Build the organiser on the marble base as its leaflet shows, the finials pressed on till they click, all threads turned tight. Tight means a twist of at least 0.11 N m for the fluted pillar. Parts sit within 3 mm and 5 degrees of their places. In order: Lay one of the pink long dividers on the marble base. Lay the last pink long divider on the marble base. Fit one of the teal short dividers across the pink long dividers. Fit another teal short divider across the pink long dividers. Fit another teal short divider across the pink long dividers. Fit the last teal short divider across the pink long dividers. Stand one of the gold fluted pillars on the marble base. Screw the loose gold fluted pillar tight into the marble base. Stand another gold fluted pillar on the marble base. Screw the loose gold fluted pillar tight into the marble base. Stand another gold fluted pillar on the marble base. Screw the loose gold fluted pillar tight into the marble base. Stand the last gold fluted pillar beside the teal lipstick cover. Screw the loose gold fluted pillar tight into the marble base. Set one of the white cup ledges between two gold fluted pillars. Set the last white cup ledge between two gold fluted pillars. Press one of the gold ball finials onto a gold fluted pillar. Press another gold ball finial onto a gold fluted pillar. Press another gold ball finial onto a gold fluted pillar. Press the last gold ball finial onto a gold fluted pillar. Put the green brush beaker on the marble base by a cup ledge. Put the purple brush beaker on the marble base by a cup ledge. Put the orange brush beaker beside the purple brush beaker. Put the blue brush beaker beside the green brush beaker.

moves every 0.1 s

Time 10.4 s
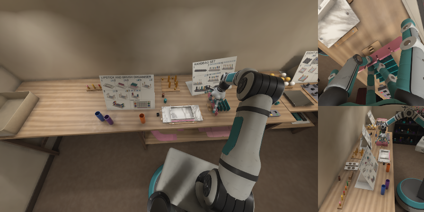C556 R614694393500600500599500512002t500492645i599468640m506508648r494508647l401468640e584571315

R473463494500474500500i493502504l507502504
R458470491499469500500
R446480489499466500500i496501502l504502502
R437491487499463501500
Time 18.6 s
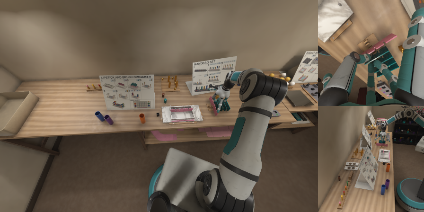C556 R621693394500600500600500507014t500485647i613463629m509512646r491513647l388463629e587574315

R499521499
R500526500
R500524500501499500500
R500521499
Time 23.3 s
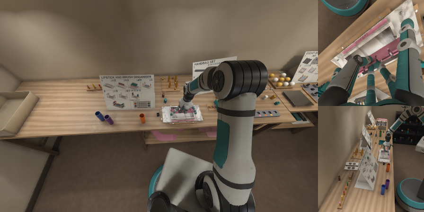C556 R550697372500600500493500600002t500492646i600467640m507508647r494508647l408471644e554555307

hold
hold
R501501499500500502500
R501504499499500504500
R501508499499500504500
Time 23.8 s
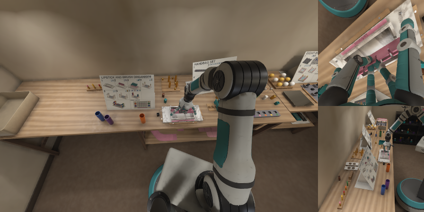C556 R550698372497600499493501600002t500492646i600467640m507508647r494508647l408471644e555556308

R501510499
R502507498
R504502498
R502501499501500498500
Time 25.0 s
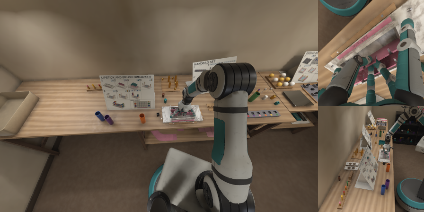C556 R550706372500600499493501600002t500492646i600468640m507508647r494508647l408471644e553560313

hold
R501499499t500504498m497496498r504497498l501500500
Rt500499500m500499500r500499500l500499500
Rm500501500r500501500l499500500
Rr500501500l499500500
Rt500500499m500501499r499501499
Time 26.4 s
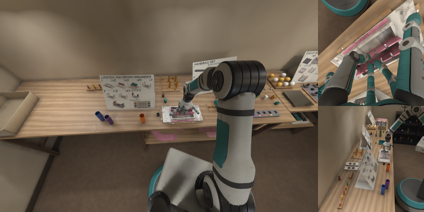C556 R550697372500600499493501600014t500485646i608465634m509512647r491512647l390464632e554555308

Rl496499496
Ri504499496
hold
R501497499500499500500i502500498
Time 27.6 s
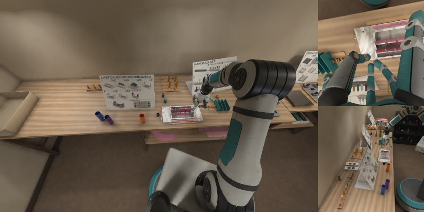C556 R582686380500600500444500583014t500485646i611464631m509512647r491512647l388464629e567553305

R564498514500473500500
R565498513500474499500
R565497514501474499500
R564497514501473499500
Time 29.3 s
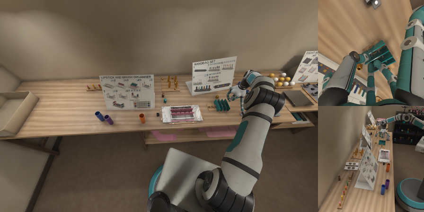C556 R652693396499600500400499493014t500485646i611464631m509512647r491512647l388464629e602591316

R499510498500500499500
R499521498
R499527498
R500525498
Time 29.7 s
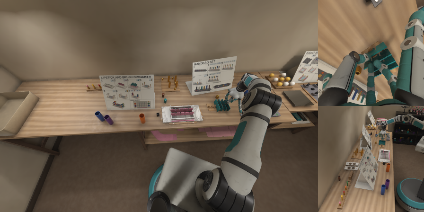C556 R651700396500600500400500493014t500485646i611464631m509512647r491512647l388464629e602595317

R500521498
R500515499
R500508499
R500502499
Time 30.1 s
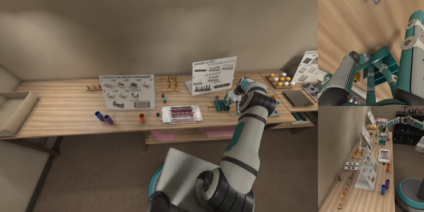C556 R651708396500600500400500493014t500485646i611464631m509512647r491512647l388464629e602600318

hold
hold
Rt500503500i502499498m498497500r503497499
Rt500504500m497496500r504496499
Rt500504500m497496500r503496500
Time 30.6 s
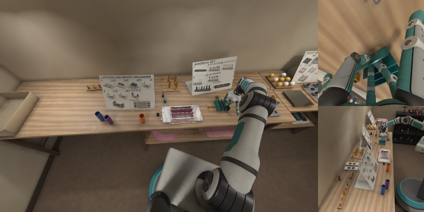C556 R651708396500600500400500493008t500488646i611464631m507510647r493510647l388464629e603600318

Rt500504500m497495500r503496500
Rt500504500m496495500r503496500
Rm495494501r505494501
Rt500502499m497497498r504497499
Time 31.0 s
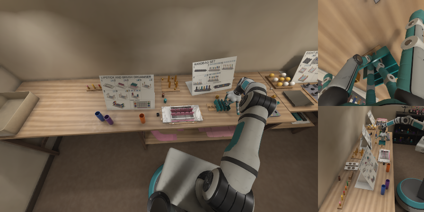C556 R651708396500600500400500493003t500490647i611464631m506507650r493507650l388464629e603600318

Rt500505496i500500499m495495494r504496495l501500502
Rt500509494i497501503m494493492r506494492l504501504
Ri494502505m493493493r506493493l506502505
R500493499t500507496i494502505l506502505
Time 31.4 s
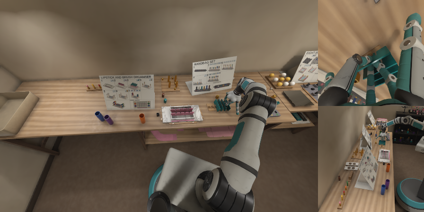C556 R651708396500600500400500493002t500491646i606466635m506507647r494507647l392465633e603600318

R500483499i494502504r506493495l506502505
R500473499i495502504l506502505
R499467499i496501503l506502504
R495464498499500500500i495501503l506502504
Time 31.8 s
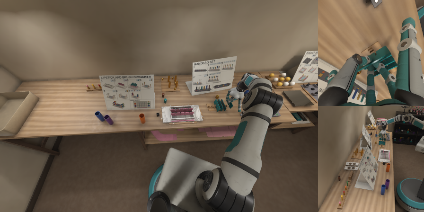C556 R651696396500600500400500493002t500491646i600467640m506507647r494507647l399467639e602593317

R489462497i499500501l507502504
R478464495l507502504
R465469493i499501501l507502504
R452478491i499501501l506502503
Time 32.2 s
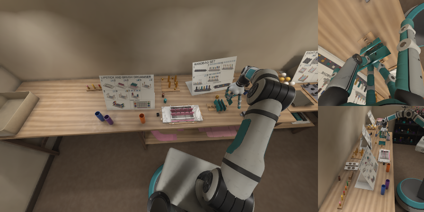C556 R639682394501600500400501493002t500491646i599468641m506507647r494507647l407470643e596578313

R443488490i500500499l505502502
R439496488
R438499488
R437499488
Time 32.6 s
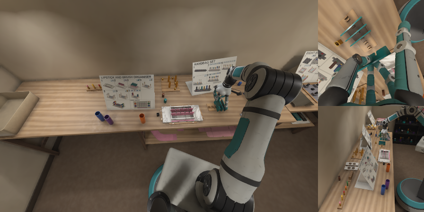C556 R613681389501600500400501493002t500491646i595469643m506507647r494507647l411471645e583564310

R437499488
R437499487
R437499488
R437499488
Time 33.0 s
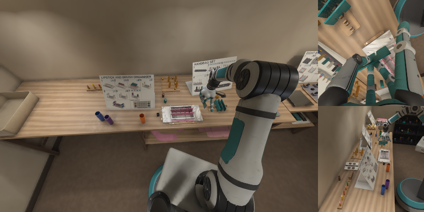C556 R586681384501600500400501493002t500491646i595469643m506507647r494507647l411471645e571555306

R438499488
R438499487
R438499487
R438501488
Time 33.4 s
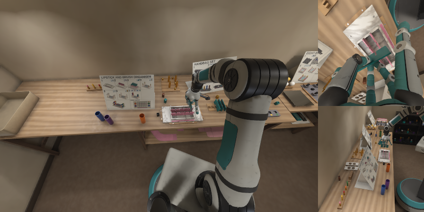C556 R558681379501600500400501493002t500491646i595469643m506507647r494507647l411471645e559551303

R439503488
R448509489r507494495
R461516492
R477520495
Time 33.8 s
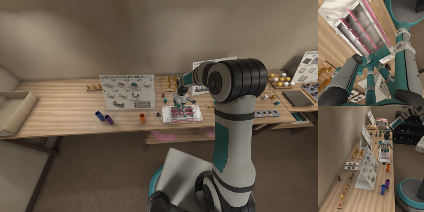C556 R538687376501600499400501493002t500491646i595469643m506507647r494507647l411471645e549551304

R491518497
R499512498
R500505499
hold
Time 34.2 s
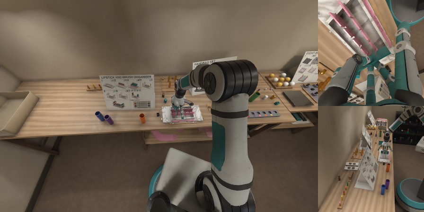C556 R537691375500600499400500493002t500491646i595469643m506507647r494507647l411471645e547554306

hold
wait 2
R501503498501501500500
R501506498502501499500
R501509498
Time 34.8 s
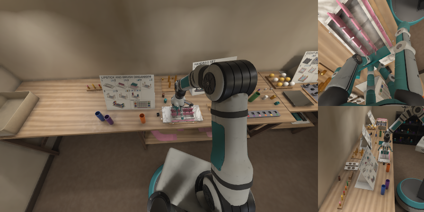C556 R537693375501600501400501494002t500491646i595469643m506507647r494507647l411471645e547555307

R501510499
R501511499
R501511499
R501512499
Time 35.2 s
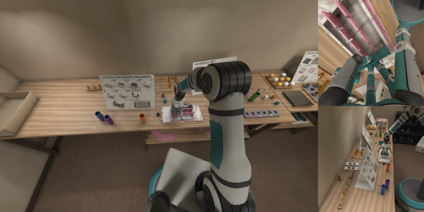C556 R537698375501600501400501494002t500491646i595469643m506507647r494507647l411471645e547557309

R500511499
R500511498
R500510499
R501506499
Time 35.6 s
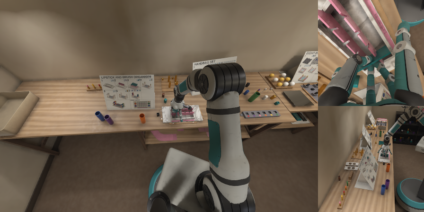C556 R537703375501600501400501494002t500491646i595469643m506507647r494507647l411471645e546561312

hold
Rr505493495
Rt500507496
Rt500505497i504499498m495495496r504495496
Rt500502499i501500499m498498499r502498499
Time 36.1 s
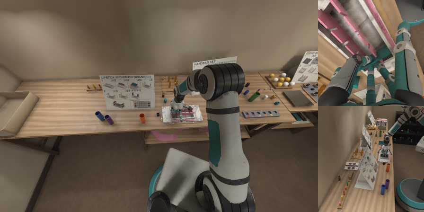C556 R537704375501600501400501494002t500491646i595469643m506507647r494507647l411471645e546561312

R501499499t500499500i499500500m500501500r500501500
hold
Rt500499500i497501502m501501500r499501500
Rt500499500i499500501
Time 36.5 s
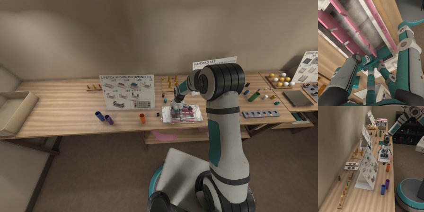C556 R537704375501600501400501494004t500490646i594469643m506508648r494508647l411471645e546561312

Rt500496500i501500500m503504500r497504500l496499498
Rt500496500i503499498m504505500r495505500
R501498498i504499498m505506500r495506500
R500490498t500499500m506506501r494506501l498499499
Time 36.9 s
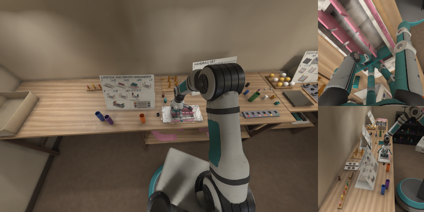C556 R537703375501600501400501494010t500486646i595469643m507510646r493511645l408470643e546561312

R500482499
R500478499i504499497m502502501r498502501l496498498
R501481499i508497494m499499500r501499500l491497495
R501488499t500499501i509497493m498498500r502498500l489496493
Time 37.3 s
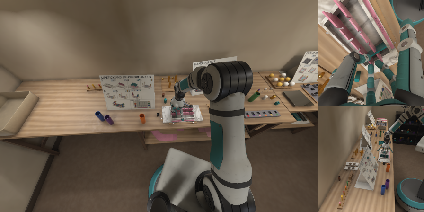C556 R537696375501600501400501494018t500486646i600467640m512515647r489515647l403469641e547556308

Ri509497492m498498500r502498500l488496492
Ri508497493l490497493
Rr501499500l492498494
R501498499i504499497l496499496
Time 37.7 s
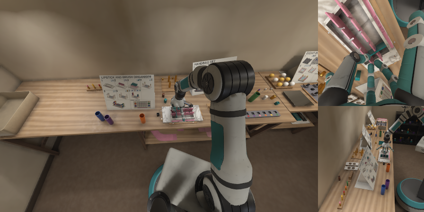C556 R537695375501600501400501494015t500485647i611464631m510513647r491513647l390464632e547556308

R505490500i502500498l498499498
R513482501i501500499l498499498
R529480504
R545483506i503499497
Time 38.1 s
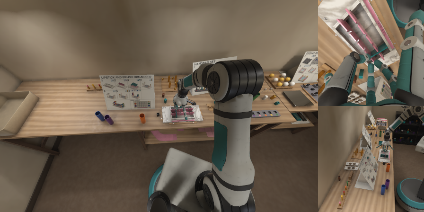C556 R543689377501600501400501494015t500485647i610464631m510513647r491512647l388464630e551553305

R557488509l499500499
R563494511
R566498511
R566498510500500500500
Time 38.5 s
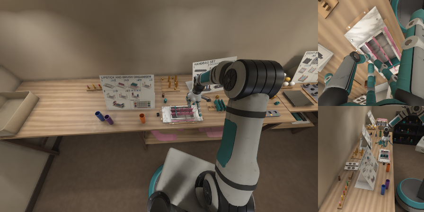C556 R569686381501600501400501494015t500485647i611464630m510513647r491512647l388464630e562554306

R565497510l498499498
R565497510500500500500
R565498510
R566498511l500500499
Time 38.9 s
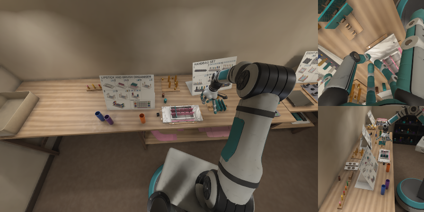C556 R597686386500600500400500494015t500485647i612464630m510513647r491512647l387463629e575559309

R566498511
R565498510
R565498510
R564500510500500500500l500500501
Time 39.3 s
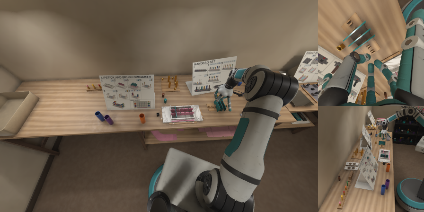C556 R625685392500600500400500494015t500485647i612464630m510513647r491512647l388464629e588570312

R555507509
R542514506l500500501
R524516503
R509514501
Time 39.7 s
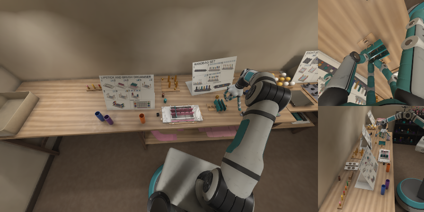C556 R644690395499600500400499494015t500485647i612464630m510513647r491512647l388464630e598584315

R501508500l499500499
hold
R500500499
Rl498499498
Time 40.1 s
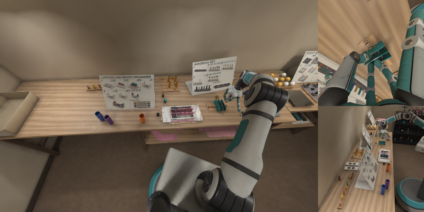C556 R644693395500600500400500493015t500485647i612464630m510513647r491512647l389464631e598585316

hold
hold
R497510500
R495521500
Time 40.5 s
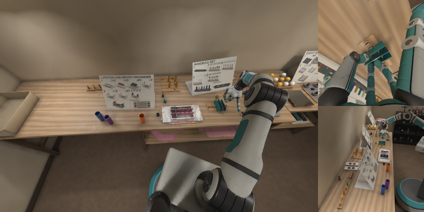C556 R644694395500600500400500494015t500485647i612464630m510513647r491512647l387463629e598586316

R496526500
R499524499
R500521499
R500517498
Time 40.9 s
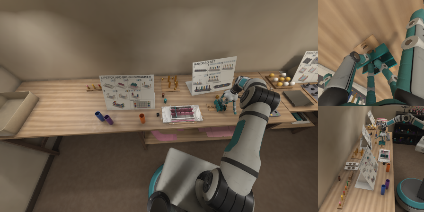C556 R643705395500600500400500494015t500485647i612464630m510513647r491512647l387463629e599592318

R500509498
R500502499
Rm499501500
hold
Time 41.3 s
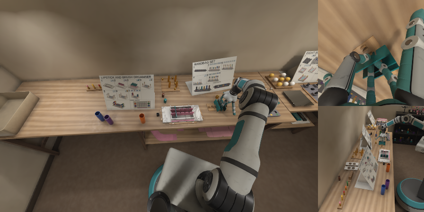C556 R643708396500600500400500494013t500485647i612464630m509511647r491511646l387463629e599594318

hold
Rr500502501
Rm500502500
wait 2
Rm500503501
Rr499503500
hold
Rm500503501
Rr499503501
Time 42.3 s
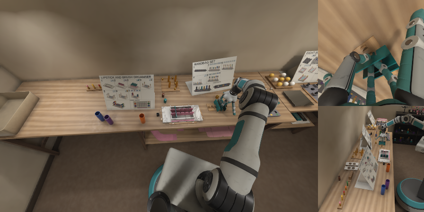C556 R643708395500600500400500494013t500485647i612464630m508512646r491512646l387463629e599594318

Rr499503502
Rm501503502
hold
hold
Rm501503501
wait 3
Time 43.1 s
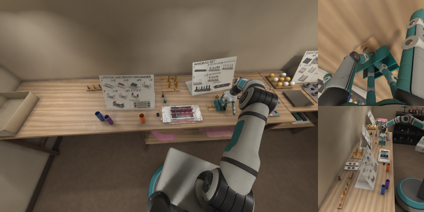C556 R643708396500600500400500494014t500485647i612464630m509513647r491513647l387463629e599594318

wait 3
Rm501502500
hold
Rt500504500i501500499m498497500r502498500
Rt500505500r503496500
Rt500506500m498496500r503496500
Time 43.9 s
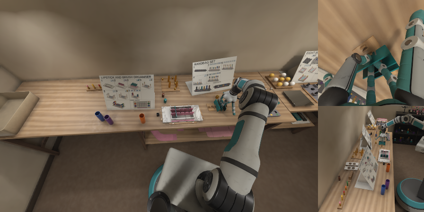C556 R643708395500600500400500494008t500489647i611464631m508510647r493510647l387463629e599594318

Rt500506500i502499498m497496500r503495500
Rt500506500i502499498m496496500r504495500
Rt500502499m499499499r504495501
Rt500505497i500500499m497497497r503496497l501500501
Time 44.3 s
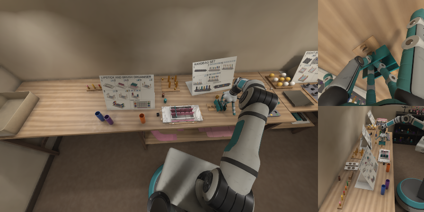C556 R643708395500600500400500494004t500491648i612464630m507509648r494508650l387463629e599594318

Rt500508494i498501502m495495495r505494493l503501503
Rt500510493i494502505m494493495r506493492l507502506
Rt500509494i494502505l508503507
R500492499i493502505
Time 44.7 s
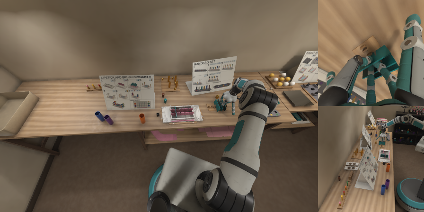C556 R643708395500600500400500494002t500493646i605466636m507508647r494508647l394465635e599594318

R500482499i494502505l506502505
R500471499i494502504l506502505
R500465498i494502504
R494461498499500500500
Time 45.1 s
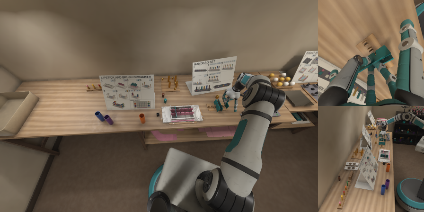C556 R643695395500600500400500494002t500493646i598468641m507508647r494508647l400468640e598587316

R485460496t500508496i496501502
R470463493
R456470491i497501501
R444481489t500508495i497501502r505492495
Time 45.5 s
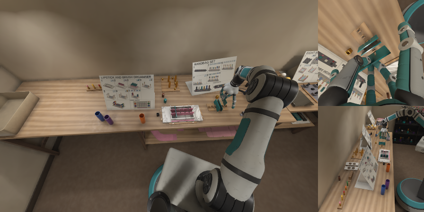C556 R628681393500600500400500494002t500492647i594470643m507508647r494508647l401468640e590572312

R438492487i496501502
R434498486
R433499486
R432499485
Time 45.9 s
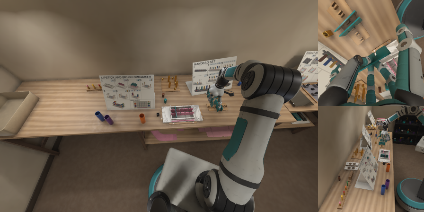C556 R600680387501600500400501494002t500492646i590471645m506508646r494508647l401468640e577559308

R433499485i499501500
R433499486
R433499486
R434500486
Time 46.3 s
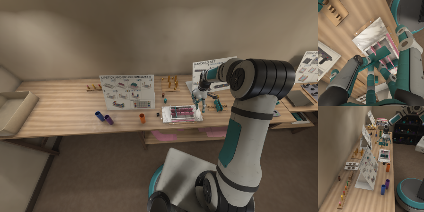C556 R570680381501600500400501494002t500492646i589471645m506508646r494508647l401468640e564552304

R434501485
R442507487
R455516490500499501500
R472521493
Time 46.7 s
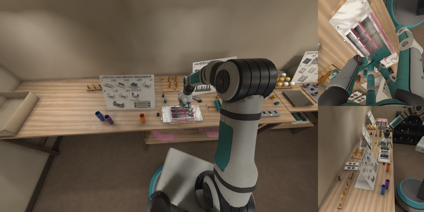C556 R548686376501600500400501493002t500492646i589471645m506508646r494508647l401468640e554551303

R487519496
R497513498
hold
R501500499
